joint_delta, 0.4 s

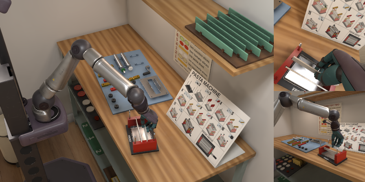R joints 13 40 -49 83 51 62 -56, 473 -338 97, -26 14 -95, 92 -25 -29, 0, tips 15 40 124, 21 54 126, 4 55 126, -12 55 121, -28 51 109. Torso joints 617. Base. Camera -47 -1334 1290, 33 68 -65, 90 -44 -1

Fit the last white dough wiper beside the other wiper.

R496500499502498497502500t500510497i499492497m500497498r500500500l500500500
